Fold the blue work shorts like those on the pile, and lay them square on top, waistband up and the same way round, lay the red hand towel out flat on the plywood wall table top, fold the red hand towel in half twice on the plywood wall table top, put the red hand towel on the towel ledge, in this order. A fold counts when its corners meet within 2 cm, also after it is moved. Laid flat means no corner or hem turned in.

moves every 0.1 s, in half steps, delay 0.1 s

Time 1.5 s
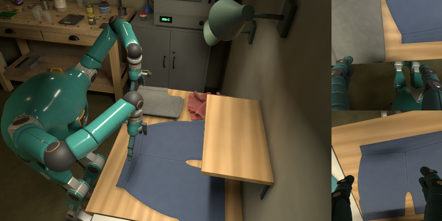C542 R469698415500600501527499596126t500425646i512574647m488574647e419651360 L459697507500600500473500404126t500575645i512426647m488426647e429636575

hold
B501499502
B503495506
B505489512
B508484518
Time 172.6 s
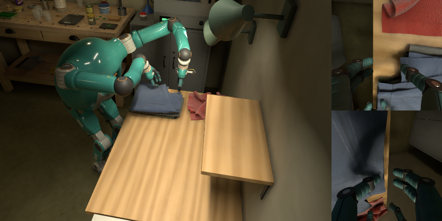C542 R484730573542586530508464593024t500479646i512520647m488520647e448674483 L520726562495599511487511401054t500536645i512466646m488465646e509656628

Rt500492502 L526502482
L532506475
L532510475
L526514482e506500474
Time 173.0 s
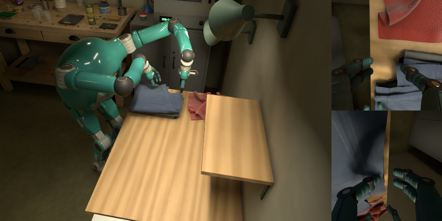C542 R484730573542586529508464593024t500479646i512520647m488520647e448674483 L525727558495599511487511401054t500536645i512466646m488465646e511657622

Rt500492502 L519516489
L509516495
L503516499
hold
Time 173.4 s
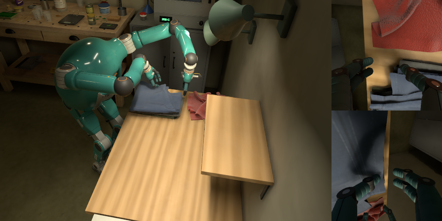C542 R484730573542586530508464593024t500479645i512520647m488520647e448674483 L528730555495599512487511401054t500536645i512466646m488465646e511657620

L502504501
hold
hold
hold
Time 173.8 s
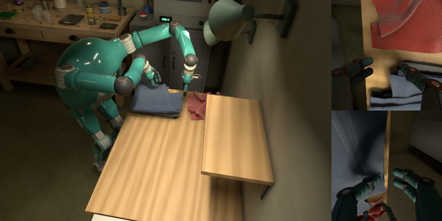C542 R484730573542586530508464593024t500479645i512520647m488520647e448674483 L528731555495599511487511401054t500536645i512466646m488465646e511657620

Rt500493502 L497500501
L493500501
L492500503
L494500504
L494500504
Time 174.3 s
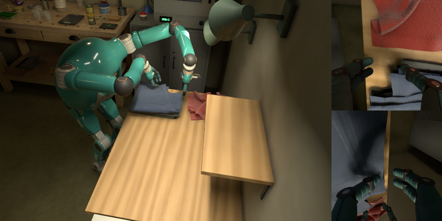C542 R484730573542586530508464593024t500479645i512520647m488520647e448674483 L527731556495599511487511401054t500536645i512466646m488465646e511657621

L492502503
L492502503
L495500502
L497500501
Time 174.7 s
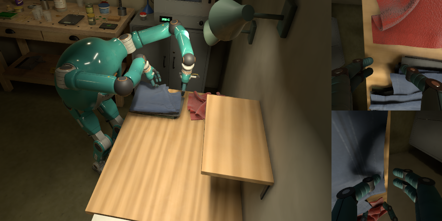C542 R484730573542586530508464593024t500479645i512520647m488520647e448674483 L525731557495599511487511401054t500536645i512466646m488465646e511657622

hold
hold
L502496501
L502490501
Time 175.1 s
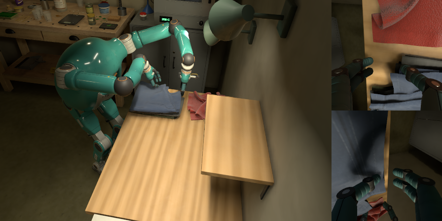C542 R484730573542586530508464593024t500479645i512520647m488520647e448674483 L525730557495599511487511401054t500536645i512466646m488465646e511657622

L503486499
L504484500
L505480504
Rt500493502 L503476508
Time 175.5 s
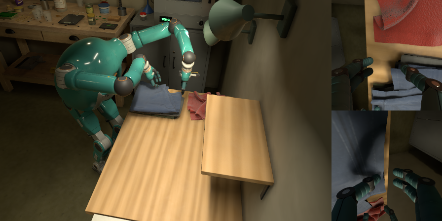C542 R484730573542586530508464593024t500479645i512520647m488520647e448674483 L525727557495599511487511401054t500536645i512466646m488465646e510656622

L498478513
L496482514
L497490507
hold
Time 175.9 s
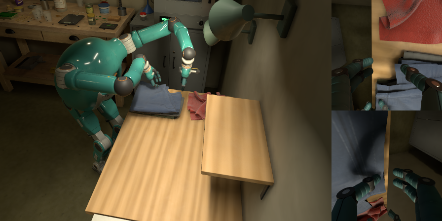C542 R484730573542586529508464593024t500479645i512520647m488520647e448674483 L525723559495599511487511401054t500536645i512466646m488465646e509655625

hold
hold
R500500500
R500488500t500494502 L500504500
R501476498 L501504498
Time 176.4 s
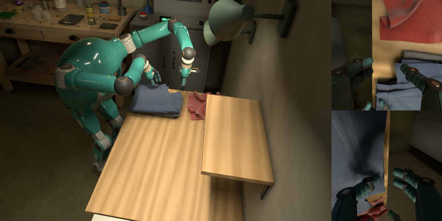C542 R484730573542586530508464593025t500477646i512520647m488520647e447674483 L525723559495599511487511401054t500536645i512466646m488465646e509655625

R505468494 L501504498
R512466479t500502499 L499504497
R522468464t500504499 L499506497
R529478454t500505499 L499506497
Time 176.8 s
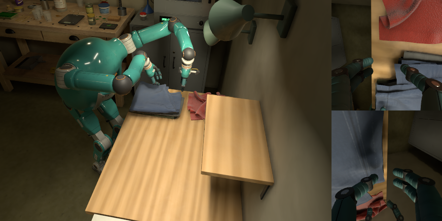C542 R486723570542586530509464593028t500475647i512520647m488520647e446670481 L525724559495599511487511401054t500536645i512466646m488465646e509655625

R531488453t500503499 L499506497
R531496453 L499506497
R531500453 L501506498
R531500453e485500471 L501506498
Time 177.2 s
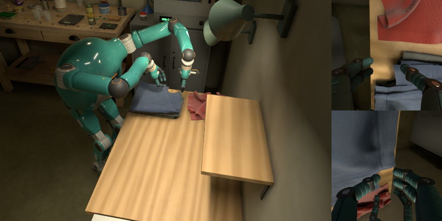C542 R494721558542586530509463593024t500479645i512520647m488520647e443671471 L525725558495599511487511401054t500536645i512466646m488465646e510656624

R531500453 L501506498
R532500451 L500506500
R531500453 L500506500
R533500454 L498508499
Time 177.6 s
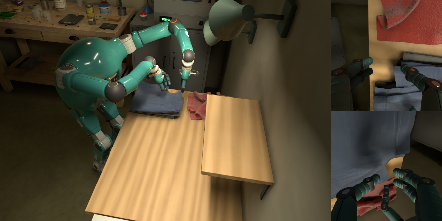C542 R500721549542586530509463593024t500479645i512520647m488520647e440671467 L525726558495599511487511401054t500536645i512466646m488465646e510656624

R533500454 L498508499
R532502455 L500506500
R531502457 L500506500
R531506462 L501506498
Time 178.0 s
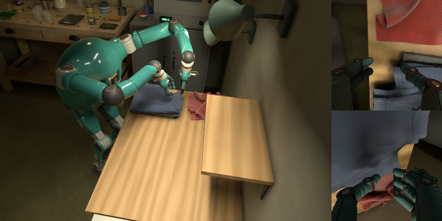C542 R508721539542586530509463593024t500479645i512520647m488520647e438673463 L525728558495599511487511401054t500536645i512466646m488465646e510657624

R530514465e496506494 L501506498
R528524469 L500506500
R524528474 L500506500
R518526482
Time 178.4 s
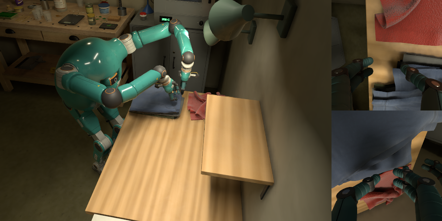C542 R515725531542586530509463593024t500479645i512520647m488520647e437676461 L525729558495599511487511401054t500536645i512466646m488465646e510657623

R513518486 L500502500
R506510492
R501504498
hold
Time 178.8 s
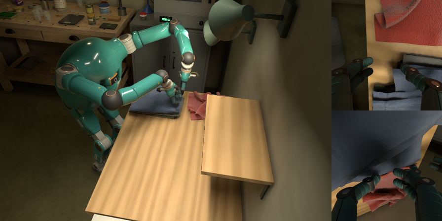C542 R517728529542586530509463593024t500479645i512520647m488520647e437678461 L525729558495599511487511401054t500536645i512466646m488465646e510657623

hold
R500504500 L500504500
R500508500 L500510500
R502512501 L500512500
R502512501 L500510500
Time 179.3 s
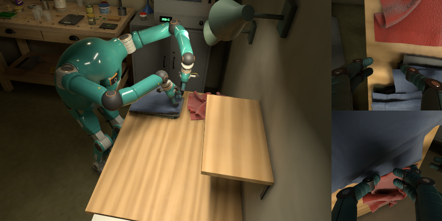C542 R517729529542586530509464593024t500479645i512520647m488520647e437679461 L525731558495599511487511401054t500536645i512466646m488465646e511658623

hold
L499506502
hold
hold
R500502500
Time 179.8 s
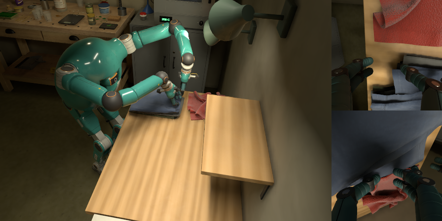C542 R517730529542586530509463593024t500479645i512520647m488520647e437680461 L525731558495599511487510401053t500535645i512466646m488465646e511658623

R500504500
R500504500 Lt500502501
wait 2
R502502496t500500501
R501502494
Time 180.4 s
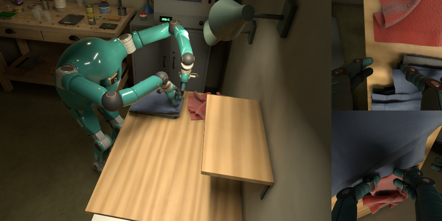C542 R517731529542586530509464593024t500479645i512520647m488520647e437680461 L525731558495599510487510401053t500536645i512466646m488465646e511658624

R500502491t500499501
R500502491
R502500492t500497501
R502500490
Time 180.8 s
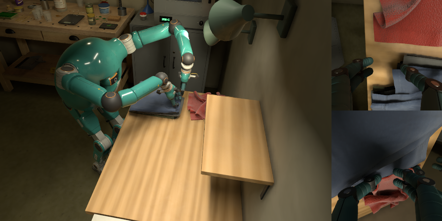C542 R516731528542586530509463593022t500481645i512520647m488520647e436680460 L525731558495599510487510401053t500536645i512466646m488465646e511658624

R502502490t500496501
R502502492 Lt500503500
R501500494
Rt500495501
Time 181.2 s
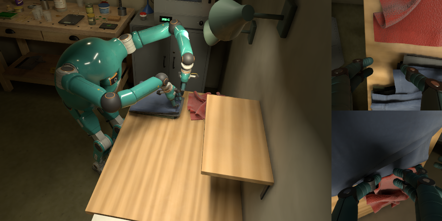C542 R517731526542586530509463593022t500481646i512520647m488520647e436680459 L525731558495599510487510401054t500536645i512466646m488465646e511658624

L500506500t500502501
Rt500496500
Rt500496500
hold
R501504498 Lt500503501
Rt500497501
R500504500
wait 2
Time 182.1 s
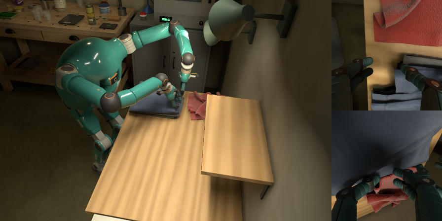C542 R517731526543585530509464593024t500479645i512520647m488520647e436680459 L525731558495599510487510401054t500536646i512466646m488465646e511658624

R502504496
R501504494t500497502
R502504492 Lt500503500
R502504490
R501504489t500494502
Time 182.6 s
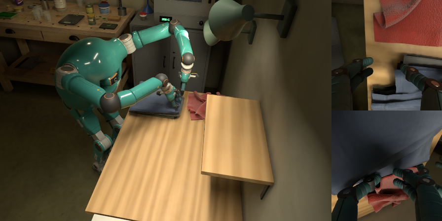C542 R517731525542586530508463593022t500481645i512520647m488520647e435680459 L525731558495599510487510401054t500536646i512466646m488465646e511658624

R501504489
R502504490t500493502
R502504490
R502504492
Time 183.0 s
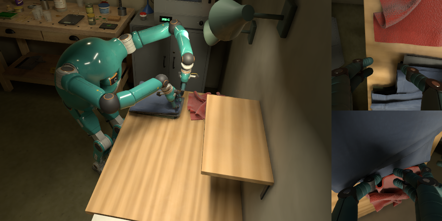C542 R517731523542585530508463593022t500480646i512520647m488520647e435681458 L525731558495599511487510401054t500536645i512466646m488465646e511658624

Rt500493501
Rt500492501
Lt500503501
hold
R501506494
R500506491
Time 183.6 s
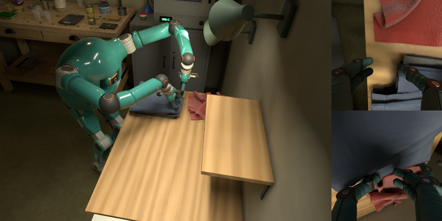C542 R517731523542585530508463593024t500479645i512520647m488520647e435681458 L525731558495599511487510401054t500536645i512466646m488465646e511658624

R501504489t500493502
R502504490
R502506492
hold
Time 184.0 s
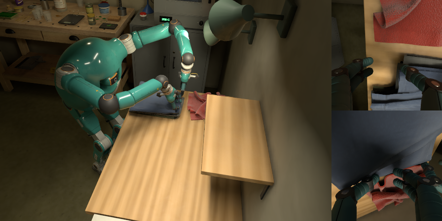C542 R517731522542585530508463593026t500477646i512520647m488520647e434681457 L525731558495599511487510401054t500536646i512466646m488465646e511658624

Rt500496501
hold
R501504498
R501500498t500496501
R500494500t500497501
R500486500
R500480500t500499501
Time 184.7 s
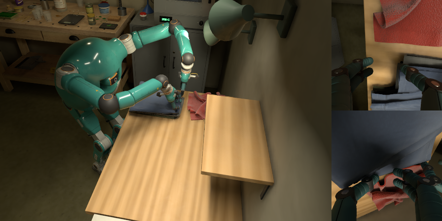C542 R517730522542586530509464593027t500476646i512520647m488520647e434680457 L525731558495599511487510401054t500536646i512466646m488465646e511658624

R499476502t500502500 L500500500
R497474505t500503499e501478503 L500494500e498490495
R494472513t500503499 L500488500
R487474518t500502499 L502482501t500500499
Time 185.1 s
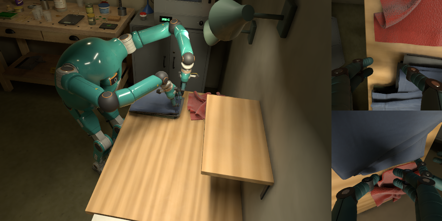C542 R516725522542586530509464593026t500477646i512520647m488520647e434677457 L525730558495599511487510401056t500538646i512466646m488465646e510657623

R481480522 L504478502t500498499
R479484521 L501476503
R475490521 L497476505t500498500
R475494521 L496478509
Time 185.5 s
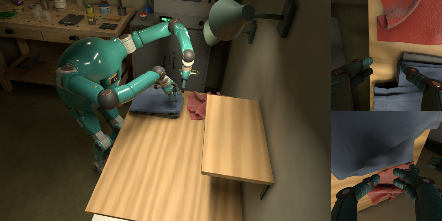C542 R511720527542586530509463593024t500478646i512520647m488520647e434674457 L525724559495599511487511401055t500537645i512466646m488465646e509655624

R485498513 L497486507
R496500505
hold
hold
R494500513 L496500505
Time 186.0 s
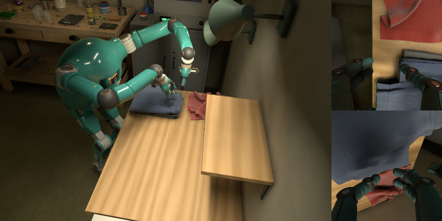C542 R509720529542586530509464593024t500478646i512520647m488520647e434673457 L524723559495599511487511401054t500536645i512466646m488465646e509654625

R490500526 L489498510
R483500541 L482496516
R477502549 L475494519
R474502554e516490523 L472494522
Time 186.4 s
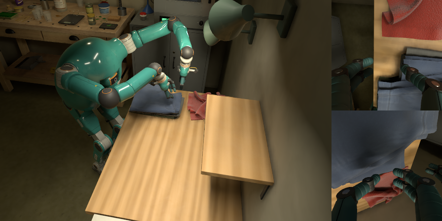C542 R506720536542586530508463593024t500478646i512520647m488520647e436673460 L521722562495599511487511401054t500536645i512466646m488465646e508654629

R473502556e517488526 L470496521
R473502556e518490528 L471498519
R472504555 L471500519
R471504553 L471500519
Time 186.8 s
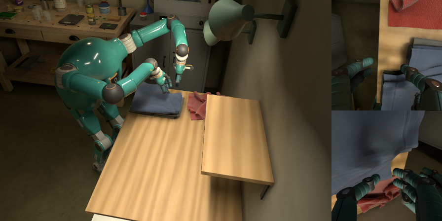C542 R501720546542586530509464593024t500478646i512520647m488520647e439671465 L516721566495599511487511401054t500536645i512466646m488465646e506654633

R471502553 L471500519
R471504553 L469500519
R471506553 L467502518
R470510550 L468504516
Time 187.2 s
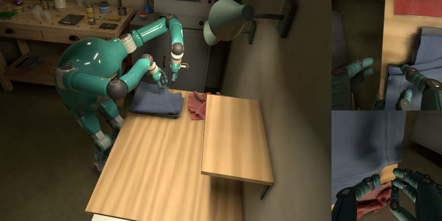C542 R494721558542586530509464593024t500478646i512520647m488520647e442670471 L509721570496599511487511401054t500536645i512466646m488465646e504654638

R469514547 L471506515
R470520545 L469508514e491496514
R471524542 L472510513
R476522533e509504522 L477508511
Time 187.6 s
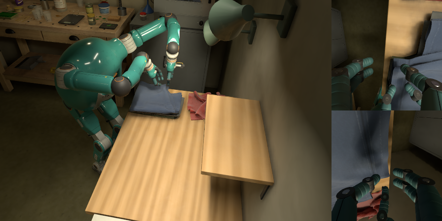C542 R487724569542586530509464593024t500478646i512520647m488520647e446671479 L502723574496599512487511401054t500536645i512466646m488465646e502654642

R483518523 L483506508
R492510512 L490502502
L497500501
hold
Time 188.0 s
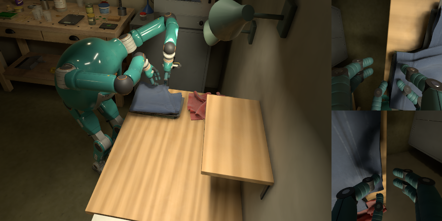C542 R484728574542586530509464593024t500478646i512520647m488520647e447672483 L499724576496599512487511401054t500536645i512466646m488465646e501655644

hold
R500504500 L501508503
R501508503 L501514503
R501510503 L500516504
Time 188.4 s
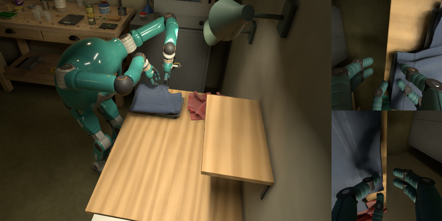C542 R484729574542586530509464593024t500478646i512520647m488520647e448673483 L499726576495599512487511401054t500536645i512466646m488465646e501655644

R501512503 L500516504
R499512502 L501516503
R499510502 L501514503
R501508503 L501510503
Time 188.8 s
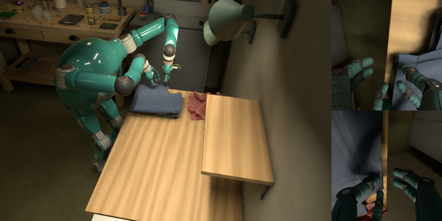C542 R484730574542586530509464593023t500479645i512520647m488520647e448674484 L499729577495599512487511401054t500536645i512466646m488465646e502656644

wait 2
Rt500498501
hold
Rt500498502 L500504500
L500506500
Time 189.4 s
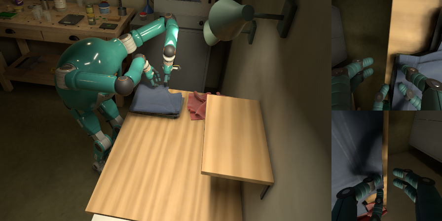C542 R484731574542586529509464593023t500480645i512520647m488520647e448674484 L499729577495599511487511401054t500536645i512466646m488465646e502656644

Rt500497502
hold
L502502501
Rt500496501
hold
L497502501
L495502502
